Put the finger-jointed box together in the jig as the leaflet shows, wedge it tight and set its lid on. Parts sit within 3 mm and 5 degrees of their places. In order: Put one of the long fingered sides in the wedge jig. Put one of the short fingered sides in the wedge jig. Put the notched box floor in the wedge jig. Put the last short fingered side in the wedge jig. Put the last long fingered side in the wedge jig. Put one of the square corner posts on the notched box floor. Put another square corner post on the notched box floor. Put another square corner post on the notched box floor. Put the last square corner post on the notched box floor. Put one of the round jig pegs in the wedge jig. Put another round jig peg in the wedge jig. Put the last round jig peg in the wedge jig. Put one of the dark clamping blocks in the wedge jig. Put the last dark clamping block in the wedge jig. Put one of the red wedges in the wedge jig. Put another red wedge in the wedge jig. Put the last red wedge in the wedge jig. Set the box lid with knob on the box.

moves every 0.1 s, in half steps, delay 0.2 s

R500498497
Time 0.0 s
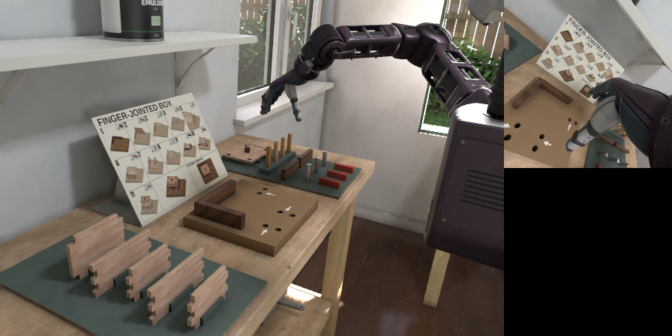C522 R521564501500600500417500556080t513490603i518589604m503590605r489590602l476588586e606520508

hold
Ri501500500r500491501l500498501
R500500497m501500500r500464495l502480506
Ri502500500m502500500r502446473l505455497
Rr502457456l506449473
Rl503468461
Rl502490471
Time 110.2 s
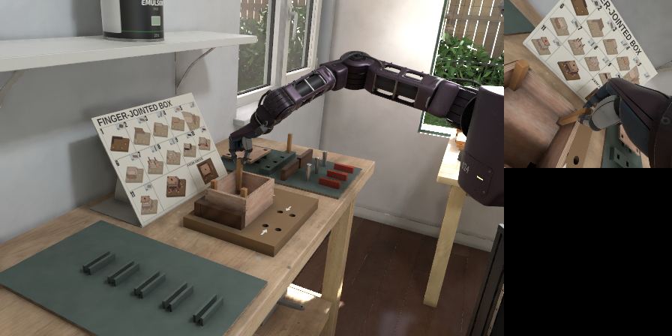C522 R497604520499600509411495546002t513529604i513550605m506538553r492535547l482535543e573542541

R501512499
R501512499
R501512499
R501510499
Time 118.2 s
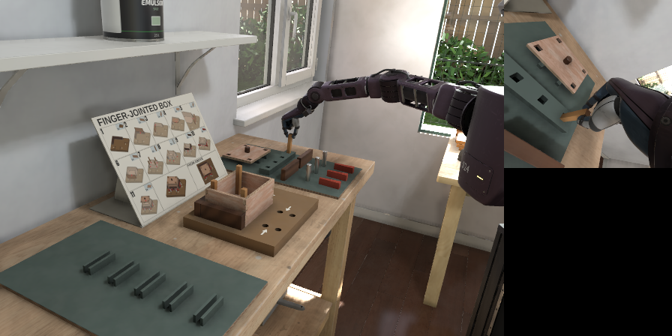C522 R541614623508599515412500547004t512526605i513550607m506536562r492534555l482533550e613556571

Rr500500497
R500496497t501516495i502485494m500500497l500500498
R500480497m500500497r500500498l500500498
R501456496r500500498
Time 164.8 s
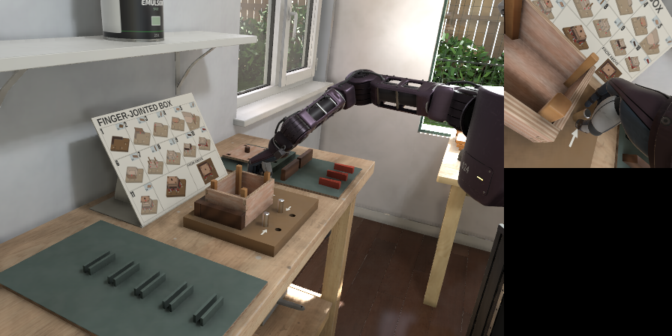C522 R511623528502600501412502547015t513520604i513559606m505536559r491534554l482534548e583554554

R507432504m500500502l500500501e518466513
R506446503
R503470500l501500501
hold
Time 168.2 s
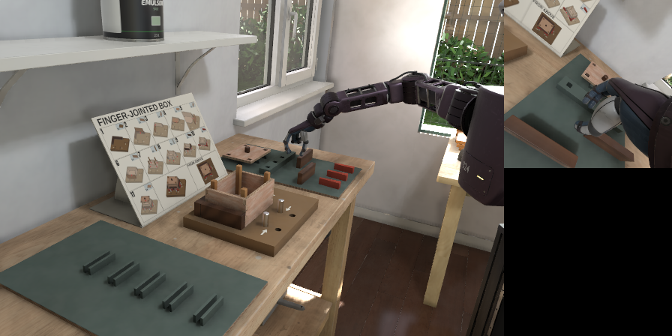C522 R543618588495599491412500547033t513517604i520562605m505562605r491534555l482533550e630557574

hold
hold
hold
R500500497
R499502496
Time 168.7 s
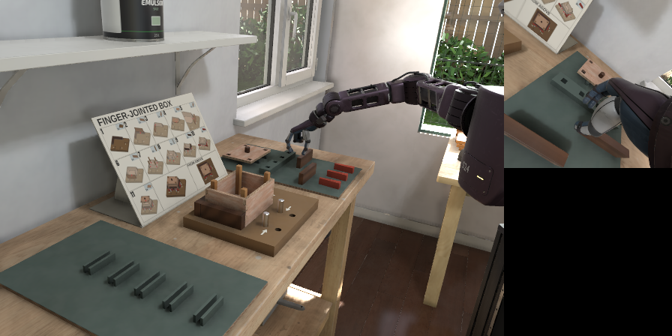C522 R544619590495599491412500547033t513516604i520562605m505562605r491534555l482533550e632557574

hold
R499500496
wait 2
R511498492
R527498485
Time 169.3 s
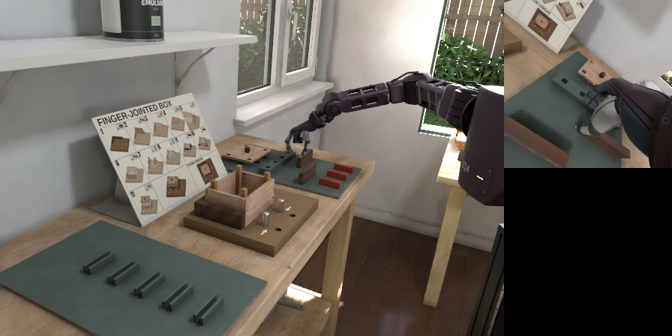C522 R544619590495599491412500547033t513516604i520562605m505562605r491534555l482533550e631557574

R553498474500502500500e558514497
R568498467e574522495
R561500468
R544500477
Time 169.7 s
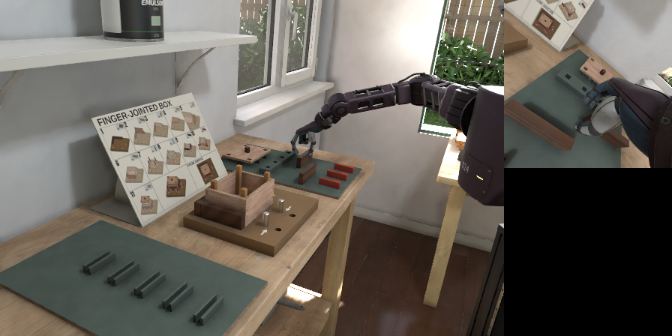C522 R551619587495600491412500547033t513516604i520562605m505562605r491534555l482533550e637558574

R521500488
hold
hold
R500500497
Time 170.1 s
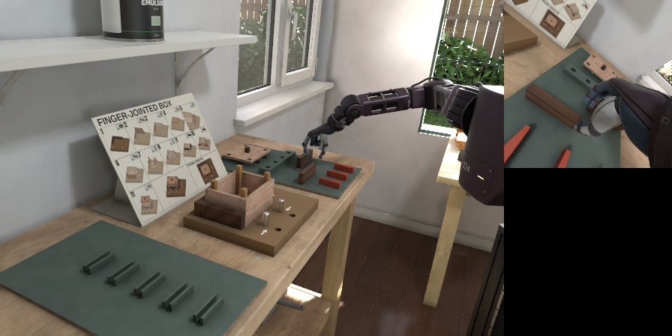C522 R558619583495599491412499548033t513516604i520562605m505562605r491534555l482533550e647561573

hold
R500504497500502500500
R500514497
R500530497
R499542499
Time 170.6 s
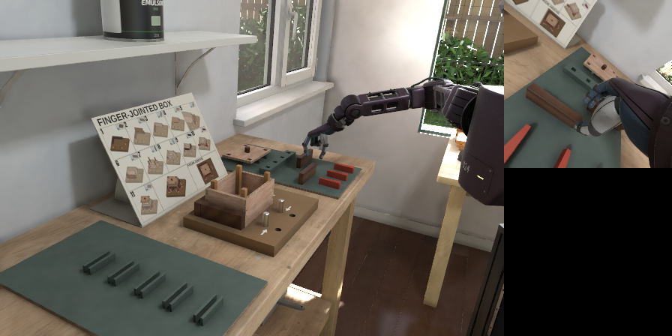C522 R559619583495599491412500548033t513516604i520562605m505562605r491534555l482533550e647561573

R500544500
R499536499
R500524497
hold
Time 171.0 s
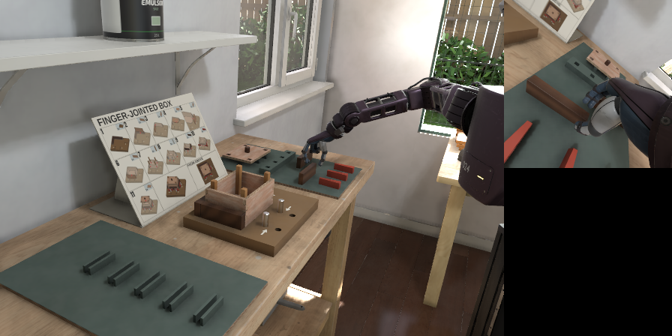C522 R559627584495599491412500548033t513516604i520562605m505562605r491534555l482533550e645560573

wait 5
R499500499
hold
hold
hold
Rt500505500i500496500m500495500
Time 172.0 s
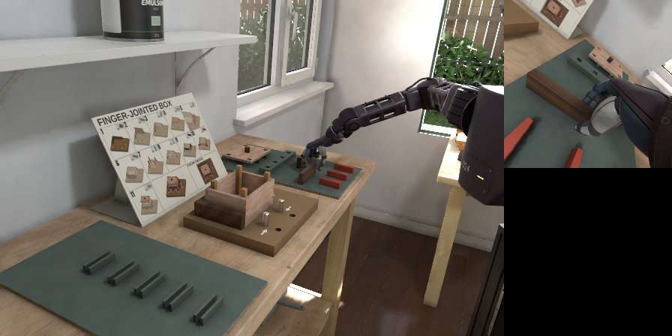C522 R558629584495599491412500548033t513516604i520562605m505562605r491534555l482533550e644560573

hold
Rt500505500i500496500m500495500
Rt500504500i500496500m500495500
Rt500504500i500496500m500495500
Rt500504500i500496500m500495500
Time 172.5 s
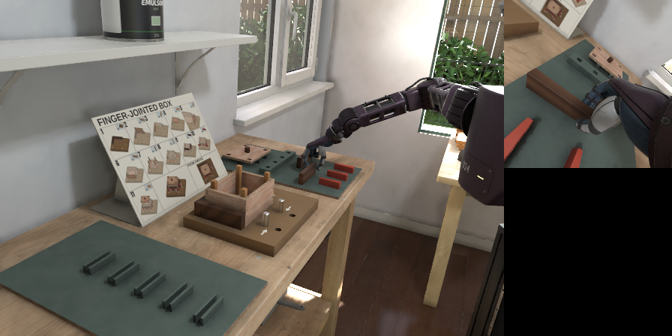C522 R558629584495599491412500548025t513521604i520559605m505558605r491534555l482533550e644560573

Rt500504500i500496500m500494500
Rt500504500i500496500m500494500
Rt499500500i500496500m500499499
Rt500499500i500496500m500500499
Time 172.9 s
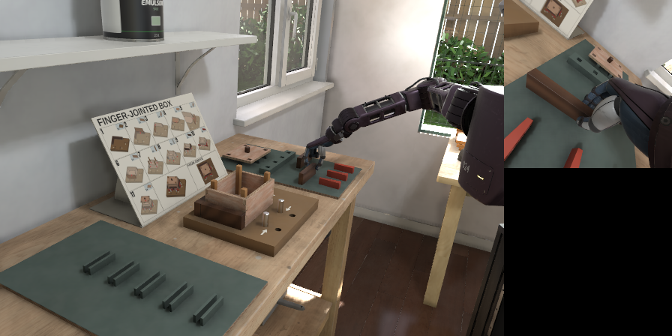C522 R558629584495599491412500548015t513525605i520554605m505552606r491534555l482533550e644560573

Ri500495500
Rt501507498i500499499m500496499
Rt501513497i499498499m499494498r500500498l500501499
Rt501518495i499496498m499492497l501500498
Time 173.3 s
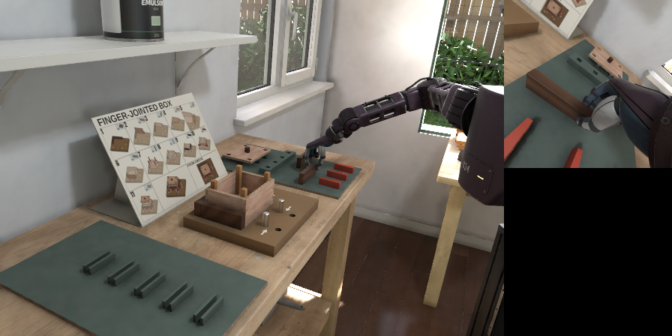C522 R558629584495599491412500548014t513523605i520550606m506551605r491534555l482533550e644560573

R500488497i499494498r500500497l501501498
R500470497t501515495i499493497m500491496l501501498
R500442497r500500498l501500498
R499412496r500500498l500500498
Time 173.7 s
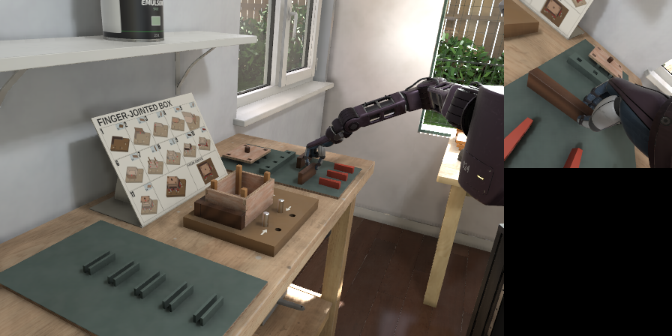C522 R559628584495599491412500548011t513527604i520551605m505550605r492534553l482533548e645560573

R492402480e514506497
R482410453r500500498l500500498
R471434427
R460462405499498499500r500500498l500501498
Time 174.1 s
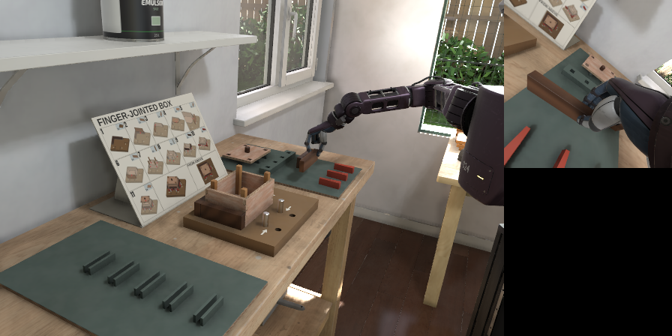C522 R558612582495599491412499548011t513526604i520550605m506550605r492534551l482534546e647561573

R456482392
R455492388
R454494386500498500500r500501499l500501499
R454496386
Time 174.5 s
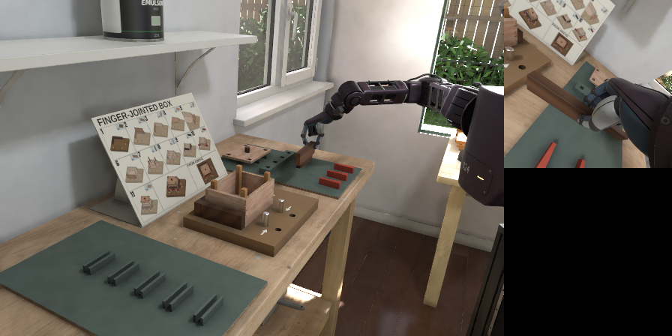C522 R552605566495599491412500548011t513526604i520550605m506550605r492533549l482534544e641559574

R452498388
R451500389
R448504392i499494498r500501499e392476472
R445506392e385476462
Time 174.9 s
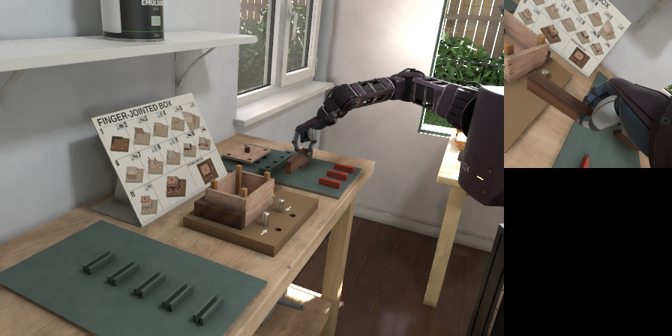C522 R541605542495599491412500547011t513526604i520550605m506550605r492534548l482535543e618554572

R448510400e393480456
R455518410
R468526433
R481532460
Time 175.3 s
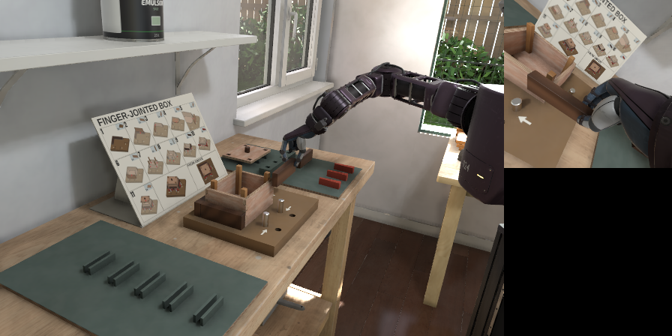C522 R531606522496599491412500547011t513526604i520550605m506550605r492535547l482535543e597550564

R492530483
R500518494
R503504497
hold
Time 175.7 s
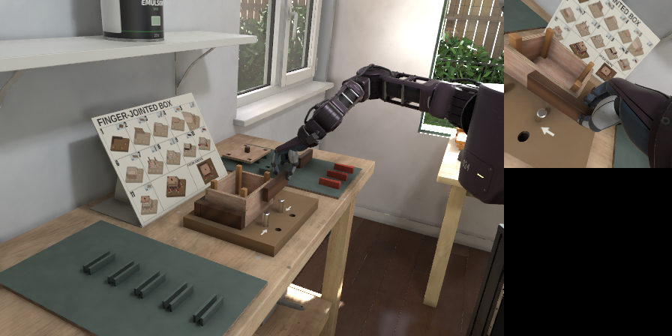C522 R527612515496599491412500547011t513526604i520550605m506550605r492535547l482535543e591553560

hold
hold
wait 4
R501510499497498503500
R500522500494498503500
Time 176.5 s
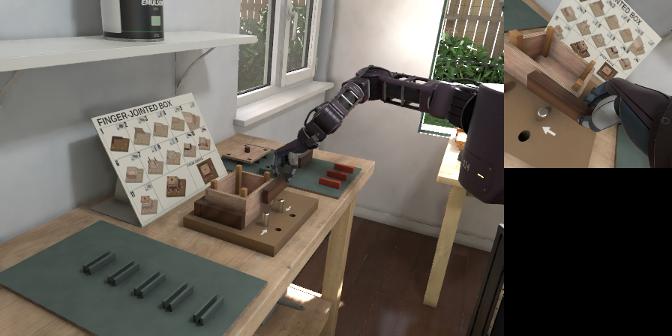C522 R527613515495599491412500547011t513526604i520550605m506550605r492535547l482535543e591553560

R500536500491498503500
R497540500490498504500
R496538501493498504500
R496530501
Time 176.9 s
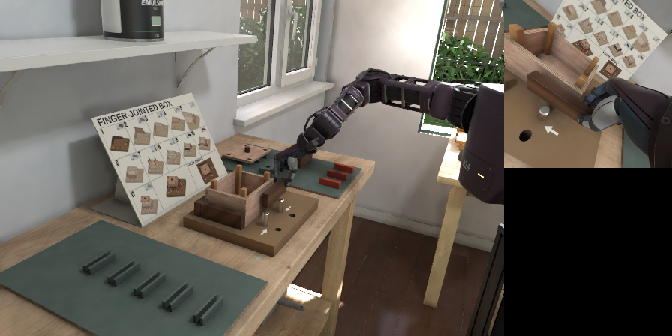C522 R527619515494599486411501546011t513526604i520550605m506550605r492535547l482535543e592556561

R497520500
R501512499
R501504499
hold
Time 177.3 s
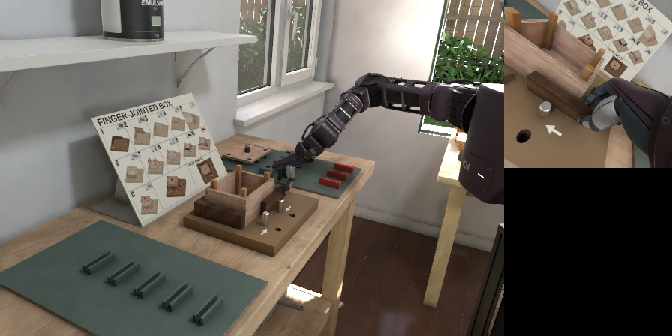C522 R526623516493599484411501545011t513526604i520550605m506550605r492535547l482535543e592558561

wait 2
Rt500507498i499497499m499495498
Rt499500500i500499500m500499500
Rt500498500i500502500m500502500
Rt500496500i500504500m501505500
